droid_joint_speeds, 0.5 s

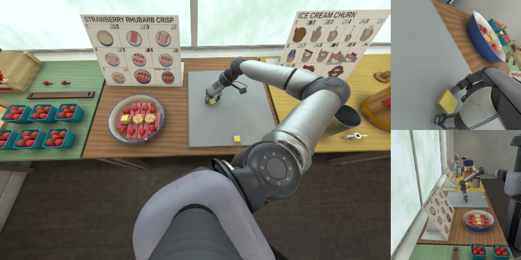R joints 94 79 67 96 -52 -60 -83, 422 -279 24, 0 0 -100, 13 99 0, 27, tips 13 12 105, 13 67 105, 6 36 62, -8 33 55. Torso joints 713. Base. Head -26 67. Camera 102 -28 581, 35 -17 -92, -44 -90 0

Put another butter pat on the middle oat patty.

[0.00, 0.00, 0.00, 0.00, 0.00, 0.00, 0.00, 0.80, -0.001, 0.015, 0.000, 0.000, -0.017, 0.000, 0.000, 0.000, 0.000, 0.000, 0.000, 0.000, 0.000, 0.000, 0.000, 0.000, 0.00, 0.00]
